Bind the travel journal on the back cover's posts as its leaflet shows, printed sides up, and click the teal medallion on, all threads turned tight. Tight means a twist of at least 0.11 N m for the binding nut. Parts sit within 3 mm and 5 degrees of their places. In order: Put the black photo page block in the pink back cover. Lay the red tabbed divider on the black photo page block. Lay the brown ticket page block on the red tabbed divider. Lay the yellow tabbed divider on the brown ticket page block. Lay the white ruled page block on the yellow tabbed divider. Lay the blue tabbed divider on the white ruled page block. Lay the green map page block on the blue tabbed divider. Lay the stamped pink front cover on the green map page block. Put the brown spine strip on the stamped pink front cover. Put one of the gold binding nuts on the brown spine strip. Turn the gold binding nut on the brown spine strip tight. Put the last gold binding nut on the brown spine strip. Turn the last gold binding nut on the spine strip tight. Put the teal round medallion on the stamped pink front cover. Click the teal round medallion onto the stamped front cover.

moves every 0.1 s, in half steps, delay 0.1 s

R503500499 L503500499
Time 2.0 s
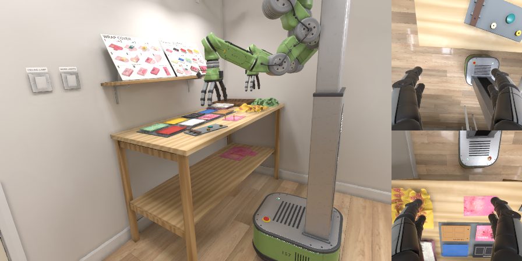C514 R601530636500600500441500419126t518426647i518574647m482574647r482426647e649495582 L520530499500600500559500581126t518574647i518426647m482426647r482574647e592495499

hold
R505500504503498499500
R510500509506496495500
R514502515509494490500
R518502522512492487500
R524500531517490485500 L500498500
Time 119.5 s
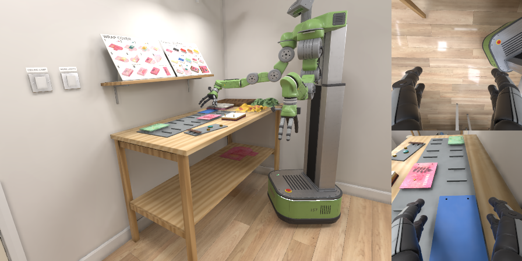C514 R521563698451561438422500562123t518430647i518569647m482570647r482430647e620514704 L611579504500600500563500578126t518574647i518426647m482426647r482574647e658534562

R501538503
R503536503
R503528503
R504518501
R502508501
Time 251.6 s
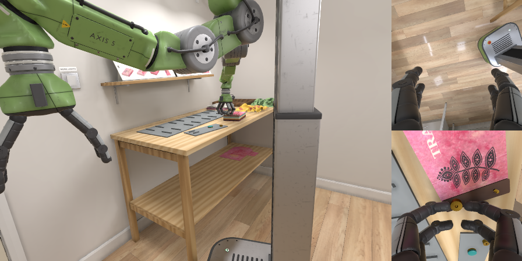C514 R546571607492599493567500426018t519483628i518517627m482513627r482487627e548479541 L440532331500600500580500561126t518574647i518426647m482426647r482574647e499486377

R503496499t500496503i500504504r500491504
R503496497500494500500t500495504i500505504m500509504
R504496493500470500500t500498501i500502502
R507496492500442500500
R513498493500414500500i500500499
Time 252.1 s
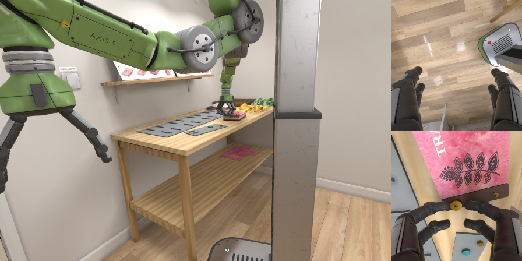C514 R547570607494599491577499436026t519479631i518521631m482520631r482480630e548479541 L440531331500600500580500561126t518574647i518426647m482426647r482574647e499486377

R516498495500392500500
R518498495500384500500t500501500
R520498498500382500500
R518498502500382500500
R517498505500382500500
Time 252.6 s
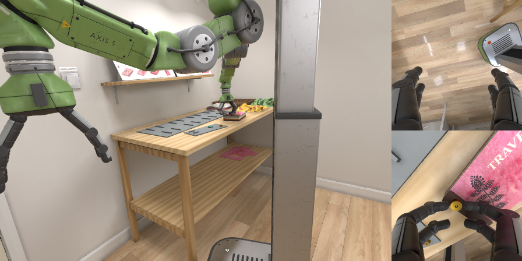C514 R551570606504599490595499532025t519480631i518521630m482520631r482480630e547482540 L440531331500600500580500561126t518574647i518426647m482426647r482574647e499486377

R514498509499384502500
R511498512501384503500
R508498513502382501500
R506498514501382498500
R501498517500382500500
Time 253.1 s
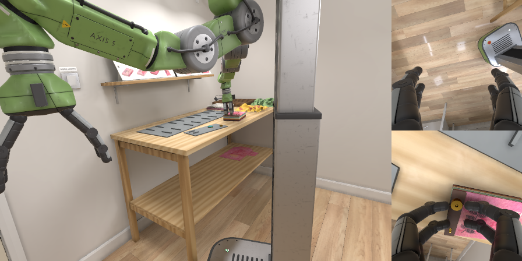C514 R554570610510599499515500599025t519480631i518521630m482520631r482480630e546487537 L440531331500600500580500561126t518574647i518426647m482426647r482574647e499486377

R497498516500382500500
R494500513502382501500
R490500512502382501500
R489498509500382500500
R487498508500384500500
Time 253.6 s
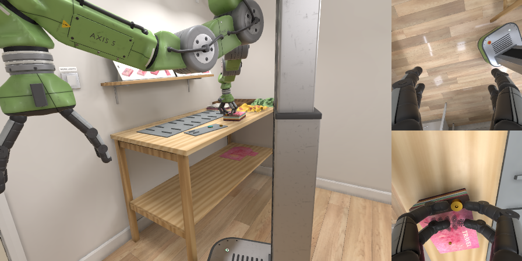C514 R552570614506599509419500559025t519480631i518521630m482520631r482480630e547491534 L440531331500600500580500561126t518574647i518426647m482426647r482574647e499486377

R484498503500382500500
R484498499502382501500
R485498495502382501500
R486498491500382500500
R487498488500382500500
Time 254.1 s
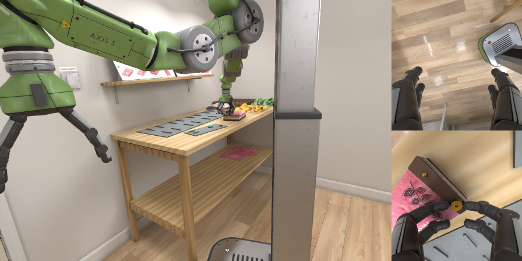C514 R548570615495599510411500455025t519480631i518521630m482520631r482480630e547493533 L440531331500600500580500561126t518574647i518426647m482426647r482574647e499486377

R490498486500382500500
R493498483500382500500
R495498482500386500500
R499500483500402500500
R500502487500424500500
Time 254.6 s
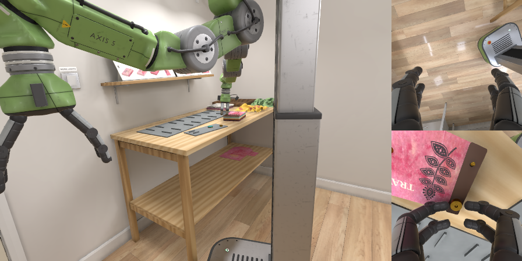C514 R545570611490599500496500400025t519480631i518521630m482520631r482480630e548493535 L440531331500600500580500561126t518574647i518426647m482426647r482574647e499486377

R500502492499458502500
R501500496499486502500
R503500497500498500500
Rt500499500
R501500498
hold
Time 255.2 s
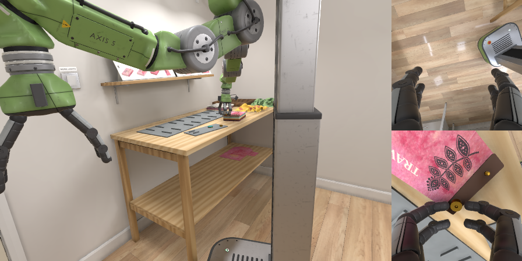C514 R545571610490599497523500403025t519480630i518521630m482520631r482480630e548493536 L440531331500600500580500561126t518574647i518426647m482426647r482574647e499486377

Ri500500501
hold
Rt500502500i500498501m500497500r500502500
Rt500505500i500495500m500495500r500505500
R499500497m500495500
Rt500504500i500495500m500495500r500505500
Rt500498500i500498500m500495500r500505500
Ri500501500m500495500r500505500
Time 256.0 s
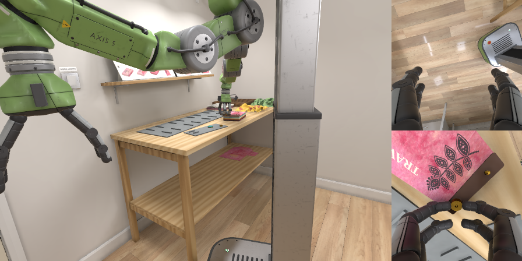C514 R545571610490599497523500403017t519484631i518516630m482514631r482485630e548493536 L440531331500600500580500561126t518574647i518426647m482426647r482574647e499486377

Rm500495500r500505500
Rm500495500r500505500
R500500500500504500500m500495500r500505500
R501498504500528500500m500495500r500505500
R500498506500556500500t500504500i500497499m500497498r500503498
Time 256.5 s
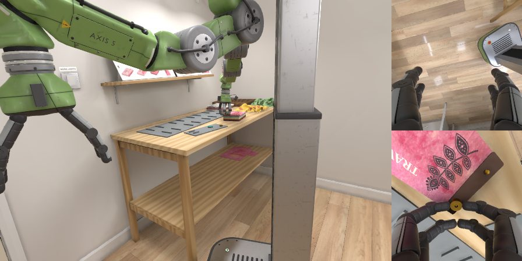C514 R545571610490599498519500402019t519482630i518517630m482507631r482493631e548493536 L440531331500600500580500561126t518574647i518426647m482426647r482574647e499486377

R503500511500584500500t500509497i500489495m500490493r500510493
R504500514500604500500t500514493i500481490m500483487r500517488
R508498513500612500500t500514493i500481489m500482487r500518488
R512498510502614501500i500480489m500482487r500518488
R514498509502614501500
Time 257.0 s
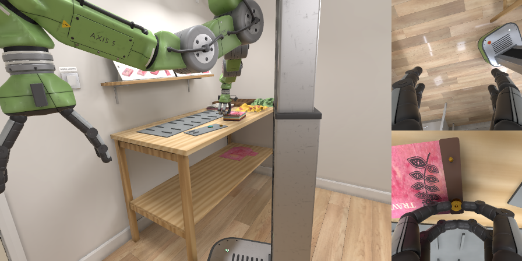C514 R546571614492599506438500422014t519485630i518515630m482505629r482495629e548493535 L440531331500600500580500561126t518574647i518426647m482426647r482574647e499486377

R515500505500614500500t499513492
R516500501500614500500
R517500499500614500500
R516500497500614500500
R515500492500614500500
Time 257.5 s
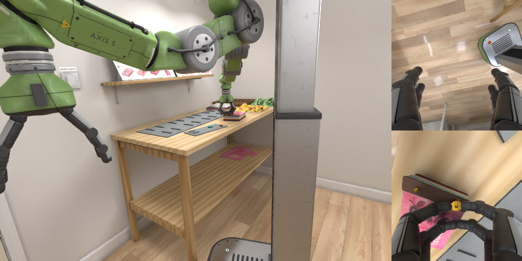C514 R550571615501599510401500516014t517485630i518515630m482506629r482495629e547492533 L440531331500600500580500561126t518574647i518426647m482426647r482574647e499486377

R514500490500614500500
R512500487500614500500
R509500484500614500500
R505500483500614500500
R503500482500614500500e499490510
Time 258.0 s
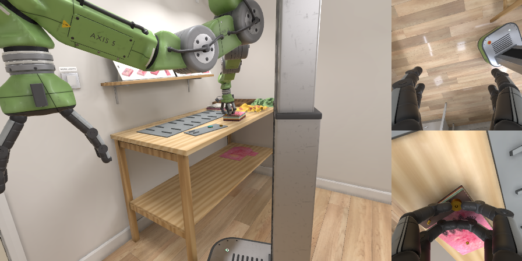C514 R554571612510599504465500594014t517485630i518515630m482505629r482495629e546488535 L440531331500600500580500561126t518574647i518426647m482426647r482574647e499486377

R500500481500614500500
R495500482498614499500
R493500483498614499500
R490500484500614500500e500492508
R487498488500614500500e502496507
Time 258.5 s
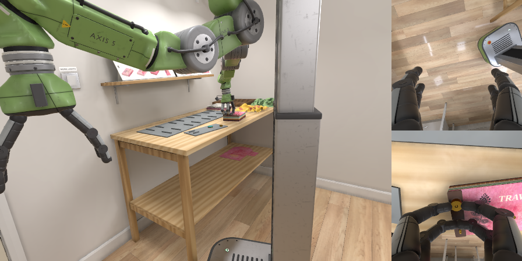C514 R553571607508599493565500576014t517485630i518515630m482505629r482495629e546484538 L440531331500600500580500561126t518574647i518426647m482426647r482574647e499486377

R486498491498614499500
R485500495498614499500t501513492i499480487
R484500497500614500500i499480487
R485498502500612500500i499480487
R489498503500596500500i499480487
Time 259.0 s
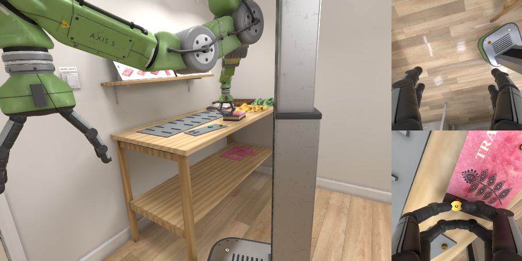C514 R548571606499599490598499481014t518485630i518515630m482505629r482495629e547481541 L440532331500600500580500561126t518574647i518426647m482426647r482574647e499486376

R492500504500574500500i498480487
R497498501500542500500i498480487
Ri498480487
Ri498480487
Ri498480487
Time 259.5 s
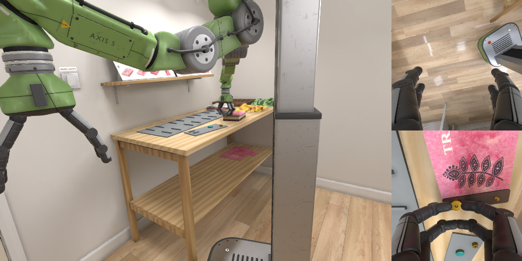C514 R546571607494599491580499440014t518485630i518515630m482505629r482495629e547478541 L439531331500600500580500561126t518574647i518426647m482426647r482574647e499486377

Rt501510494i499484491m500486491r500513491
Rt500504498i499494497m500495497r500505497
Rt500499500i500500501m500500501r500500501
Rt499499500i500501500m500501500r500499500
R501500498t500498500i500502500m500501500r500498500
R501500498t500498499i500502499m500502499r500498499
Rt500494501i500506500m500507500r500493500
Rt500493501i500508500m500512500r500488500
Rt500493502i500505501r500489501
Ri500502500
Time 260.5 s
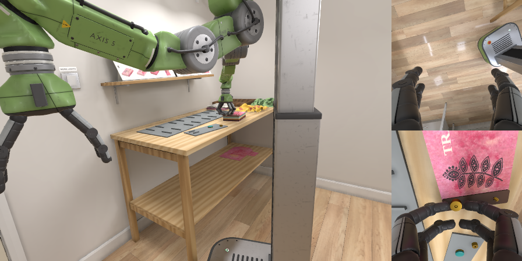C514 R547571607494599491580499440026t518479630i518521630m482513630r482487630e548478542 L440531331500600500580500561126t518574647i518426647m482426647r482574647e499486377

Rt501497501
hold
Ri500498500
hold
Rt500503500i500499500e501508496
Rt499505499i500497499m500496499r500504499
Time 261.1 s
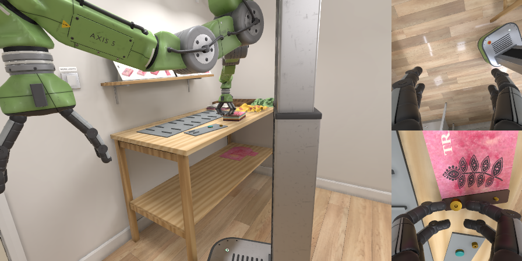C514 R546571607494599491580499440031t519475631i518522630m482520630r482480630e548478541 L440531331500600500580500561126t518574647i518426647m482426647r482574647e499486376

Rt499508498i500493497m500492497r500507497e502514494 Le500498500
Rt500507497i500491496m500491496r500509496
Rt500500501i500501501m500504501r500496501
Rt500497502m500507503
R503494499502496501500t500496502i500505503r500493503
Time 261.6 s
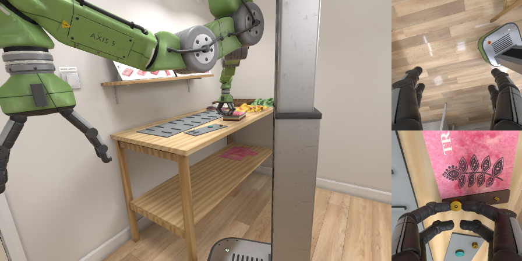C514 R546571607494599491580499440017t518483629i518516628m482513627r482487628e547481540 L440531331500600500580500561126t518574647i518426647m482426647r482574647e499486377

R506494495500472500500t500498501
R508496494500444500500i500501500
R512498495500418500500
R516498495500400500500
R517498499500392500500
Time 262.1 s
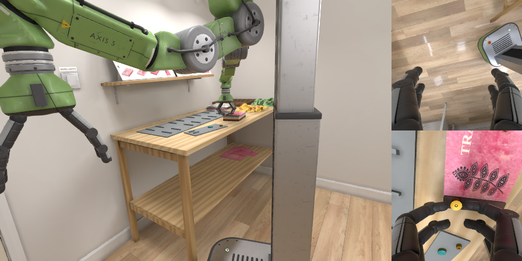C514 R548570606498599490597499474025t518479631i518520631m482520631r482480630e547481540 L440531331500600500580500561126t518574647i518426647m482426647r482574647e499486377

R517498499500390500500
R515498505500388500500
R515498507500388500500
R513498511500388500500
R511498512500390500500
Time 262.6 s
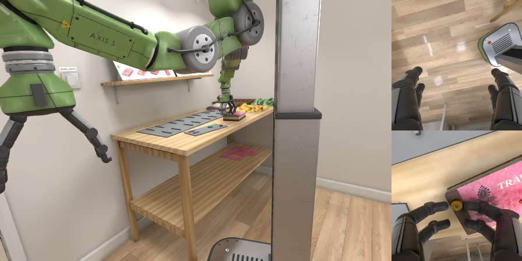C514 R552570607508599492572500569025t518479631i518520630m482520631r482480630e546485538 L440531331500600500580500561126t518574647i518426647m482426647r482574647e499486377

R507498513500390500500
R504500514500388500500
R500498515500388500500
R497498516502390501500
R494500513502390501500
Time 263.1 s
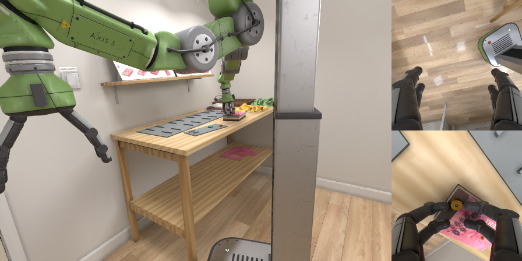C514 R554570612511599502477500597025t518479631i518520630m482520631r482480630e546490535 L440531331500600500580500561126t518574647i518426647m482426647r482574647e499486377

R491500510500388500500
R489498509500388500500
R487498507500388500500
R487498502500388500500
R484498499500390500500
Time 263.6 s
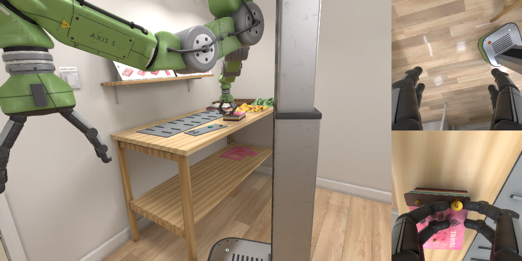C514 R551570615503599510405500530025t518479631i518520630m482520631r482480630e547493533 L440531331500600500580500561126t518574647i518426647m482426647r482574647e499486377

R485498495500390500500
R485496493502388501500
R488498490499388502500
R490500486500388500500
R492498485500390500500
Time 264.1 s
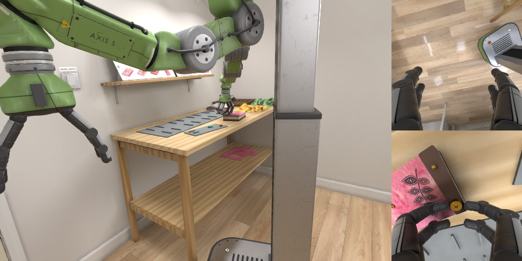C514 R546570614493599508426500433025t518479631i518520630m482520631r482480630e547494533 L440531331500600500580500561126t518574647i518426647m482426647r482574647e499486377

R493498483500392500500
R498498487500408500500
R500502487499428502500
R500502492499460502500
R502502494500486500500
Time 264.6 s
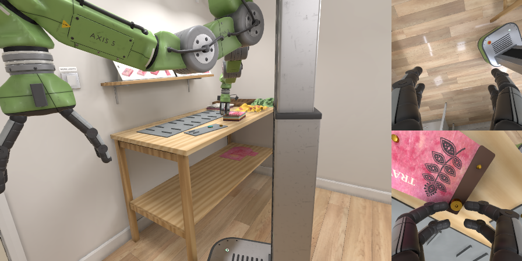C514 R545570611489599499505500400025t518479631i518520630m482520631r482480630e548494535 L440531331500600500580500561126t518574647i518426647m482426647r482574647e499486377

hold
Rt500501500
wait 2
R499498497i500500501
hold
R499500497
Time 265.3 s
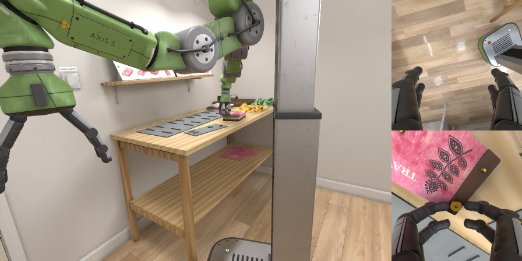C514 R544571610490599498511500401024t518480631i518520630m482520631r482480630e548494535 L440531331500600500580500561126t518574647i518426647m482426647r482574647e499486377

hold
hold
Rt500505500i500495500m500495500r500505500
R498500499
Ri500495500m500495500r500505500
Rt500498500i500500501m500495500r500505500
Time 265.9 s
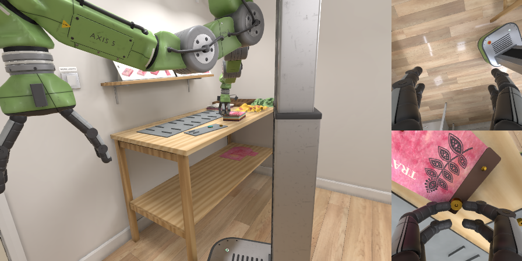C514 R544571610490599499511500401017t518484631i518517631m482516631r482484630e547494535 L440531331500600500580500561126t518574647i518426647m482426647r482574647e499486377

Rm500495500r500505500
Rm500495500r500505500
Rm500495500r500505500
Ri500501500m500495500r500505500
Rm500495500r500505500
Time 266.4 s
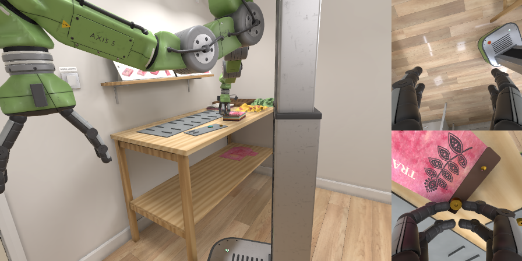C514 R544571610490599498511500401019t518482630i518516631m482509631r482491631e547494535 L440532331500600500580500561126t518574647i518426647m482426647r482574647e499486377

Rt500502500i500499500m500499500r500501500
Rt500509496i500488494m500490493r500509493
Rt500516492i500478487m500481485r500519485
Rt500519488i500473481m500476479r500524479
Rm500477481r500523481
Rt500519488i500472480m500476481r500524481
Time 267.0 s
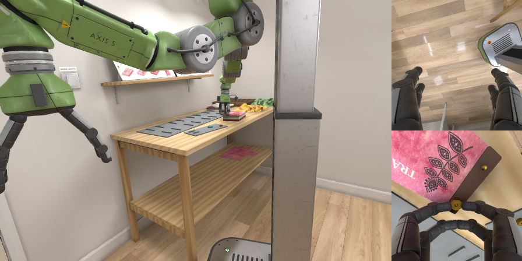C514 R544571610490599498511500401014t518485630i518515630m482505628r482495628e547494535 L440531331500600500580500561126t518574647i518426647m482426647r482574647e499486377

hold
Ri500471480
hold
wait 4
R502500501500514500500
R501500504500540500500
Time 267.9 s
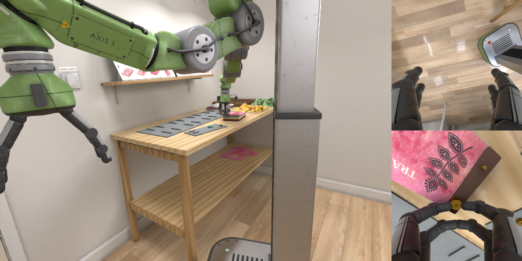C514 R544571610490599498511500401014t518485630i518515631m482505629r482495629e547494535 L440531331500600500580500561126t518574647i518426647m482426647r482574647e499486377

R501500509500568500500
R505500512502590501500
R507500513502592501500
R508500509501580503500
R507500504499558502500
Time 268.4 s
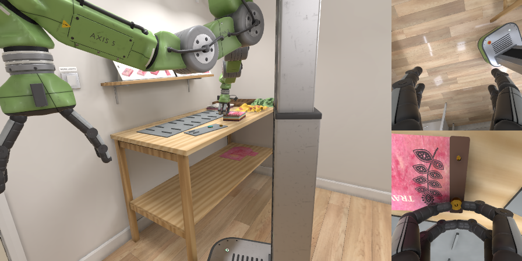C514 R545571613491599505451500413014t518485630i518515631m482505629r482495629e547494534 L440531331500600500580500561126t518574647i518426647m482426647r482574647e499486377

R504500501500534500500
R502500501500516500500
R503500499502508501500
R503500499502506501500
hold
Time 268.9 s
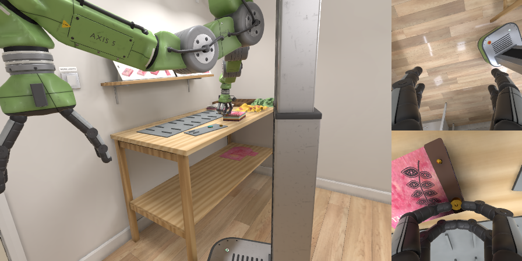C514 R546571614492599507427500432014t518485630i518515631m482505629r482495629e547494534 L440531331500600500580500561126t518574647i518426647m482426647r482574647e499486377

R501500498
R501500498500500500500
hold
hold
R504500499500528500500
R510500503500556500500
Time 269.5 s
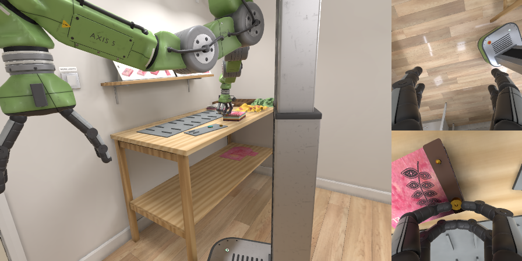C514 R546571615493599508424500435014t518485630i518515631m482505629r482495629e547494534 L440531331500600500580500561126t518574647i518426647m482426647r482574647e499486377

R513500504502582501500
R516500503502596501500
R515500498500590500500
R513500498500572500500
R509500497500546500500
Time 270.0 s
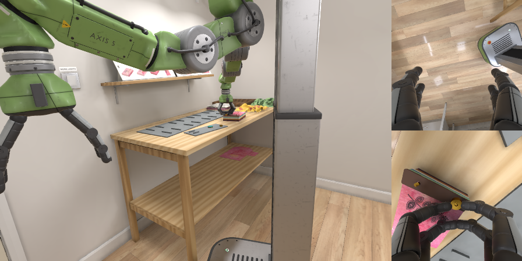C514 R549571616500599510400500503014t518485630i518515631m482505629r482495629e547493534 L440531331500600500580500561126t518574647i518426647m482426647r482574647e499486377

R505500497500524500500
R503500497501512498500
R501500496503506499500i499472479
R501500498502504501500
Ri499472479
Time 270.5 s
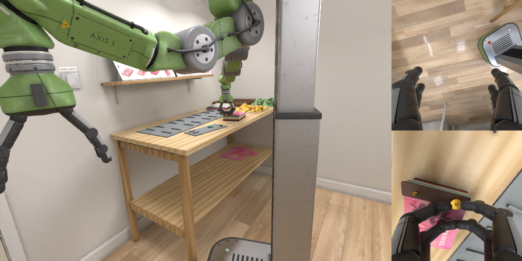C514 R550571616502599511402500521013t518485630i518515631m482505629r482495629e547492534 L440531331500600500580500561126t518574647i518426647m482426647r482574647e499486377

Ri499472479
R501500498i499472479
R501500498500504500500i499472479
R506500495500526500500i499472479
R510500495500554500500i499472479
R511500491500580500500i499472479
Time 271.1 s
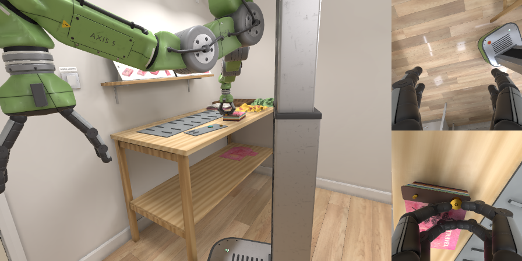C514 R551571615503599510406500534013t518485630i518515631m482505629r482495629e547492534 L440531331500600500580500561126t518574647i518426647m482426647r482574647e499486377

R512500487500596500500i498472479
R512500487501590498500i498472479
R508500488501570498500i498472479
R505500491500544500500i498472479
R502500494500524500500i498472479
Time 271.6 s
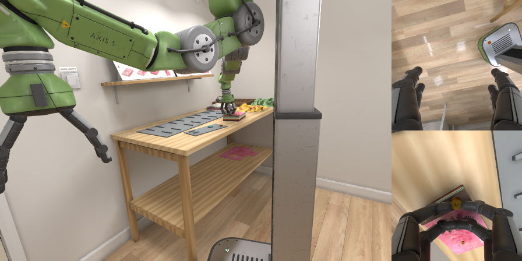C514 R554571613509599505452500588013t518485630i518515631m482505629r482495629e546490535 L440531331500600500580500561126t518574647i518426647m482426647r482574647e499486377

R501500496500512500500i498472479
R501500498500508500500i498472479
R501500498i498472479
Ri498472479
Ri498472479
Ri498472479
R501500498500506500500i498472479
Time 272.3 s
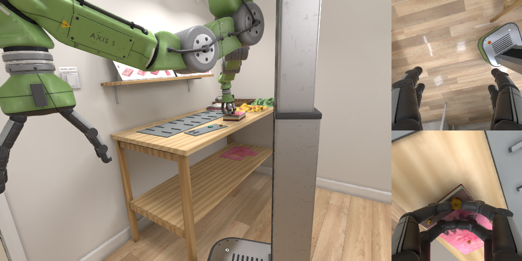C514 R554571612509599504460500592013t518485630i518515631m482505629r482495629e546489535 L440531331500600500580500561126t518574647i518426647m482426647r482574647e499486377

R502500494500528500500i498472479
R504500489500554500500i498472479
R503500484501580498500i498472479
R499500483501596498500i498471479e498492506
R497500484500590500500i498472479e500492508
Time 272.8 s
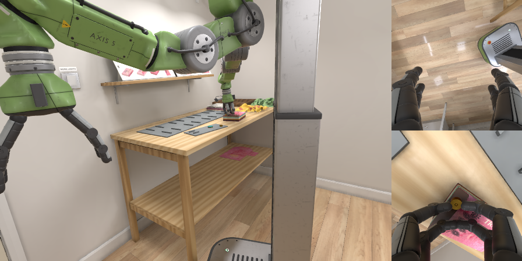C514 R554571611510599501496500600013t518485630i518515631m482505629r482495629e546488536 L440531331500600500580500561126t518574647i518426647m482426647r482574647e499486377

R496500486500570500500i498472479e500494508
R499500491498544499500i498472478
R499500496500524500500i498471479
R501500496500514500500i498471479
R501500498500508500500i498472478
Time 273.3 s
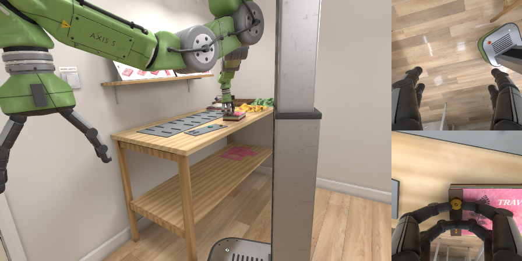C514 R554571608509599495549500587013t518485630i518515631m482505629r482495629e546486537 L440531331500600500580500561126t518574647i518426647m482426647r482574647e499486377

Ri498472478
Ri498472478
Ri497472478
Ri497472478
R501500498500504500500i497472478
R499500496500520500500i497472478
R497500495500532500500i497472478
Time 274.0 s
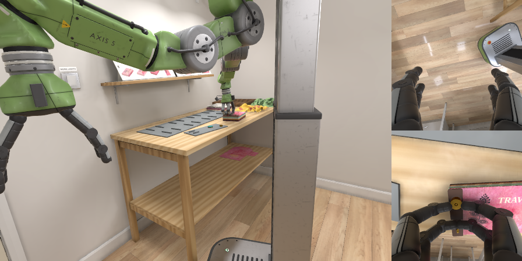C514 R553571608509599495552500585013t518485630i518515631m482505629r482495629e546486537 L440532331500600500580500561126t518574647i518426647m482426647r482574647e499486377

R497498495500530500500i497472478
R499498496500520500500i497472478
R501500498500512500500i497472478
R501500498500508500500i497472478e499504502
Ri497472478e500504500
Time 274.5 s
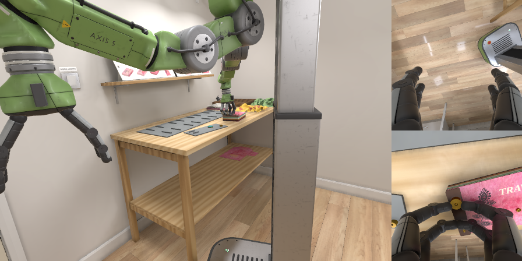C514 R553571607508599493569500573013t518485630i518515631m482505629r482495629e546485538 L440531331500600500580500561126t518574647i518426647m482426647r482574647e499486377

Ri497472478
Ri497472478
Ri497472478
R501500498498504499500i497472478
R499500497498518499500i497472478
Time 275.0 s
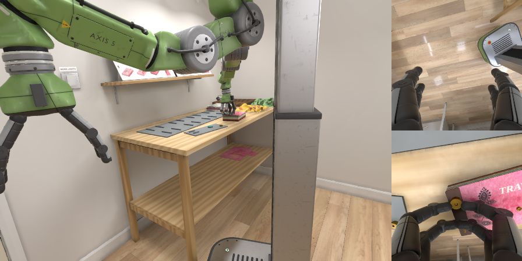C514 R553571607507599493570500571013t518485630i518515631m482505629r482495629e546485537 L440532331500600500580500561126t518574647i518426647m482426647r482574647e499486377

R495500494500532500500i497472478
R497500495500530500500t501519487i497472478
R499500497500520500500i497472479
R498500499500512500500i497473479e500504500
R498498499500508500500t500519487i500474481m500474480r500526480
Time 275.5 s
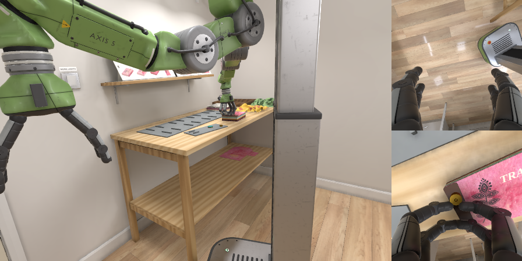C514 R552571606506599491583500556000t519494625i518504625m482505629r482495629e547484538 L440531331500600500580500561126t518574647i518426647m482426647r482574647e499486377

Rt499512494i500482488
Rt499497506i500503506m500499502r500501502
Rt500500505i500500505m500499501
Rt500501504i500499504
Rt500498500i500504501m500504499r500496499
Rt500491499i500510500m500510499r500491499
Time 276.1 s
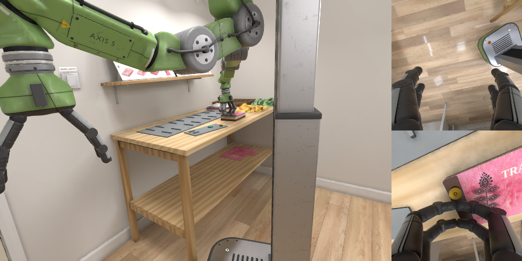C514 R551571606506599491584500554000t518493631i518506631m482506632r482494632e546485538 L439531331500600500580500561126t518574647i518426647m482426647r482574647e499487376

Rt500487499i500514499m500513499r500487499
R503500499i500511500m500514500r500489500
Rm500512501
Rm500510501
Rm500508502
